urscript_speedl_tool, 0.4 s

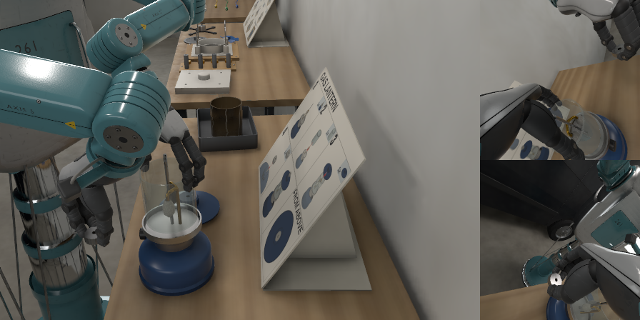R -201 391 502, 0 100 0, -74 0 67, 19, tips 16 29 124, 24 63 125, 6 62 125. L -124 401 663, 0 100 0, -82 0 57, 86, tips 15 10 124, 21 -91 125, 5 -91 125. Base. Camera 608, -1 49 87, 100 2 0

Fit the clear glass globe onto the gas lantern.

speedl(in_tool([0.000, 0.000, 0.000, 0.00, 0.00, 0.00]), a=5) # right
rq_move(243) # right
set_thumb([0.000, 0.000, 0.000]) # right
set_index([0.000, 0.000, 0.000]) # right
set_middle([0.000, 0.000, 0.000]) # right
speedl(in_tool([0.001, 0.000, 0.023, 0.00, 0.00, 0.00]), a=5) # left
rq_move(67) # left
set_thumb([0.000, 0.000, 0.000]) # left
set_index([0.000, 0.000, 0.000]) # left
set_middle([0.000, 0.000, 0.000]) # left
set_base([0.000, 0.000, 0.000])
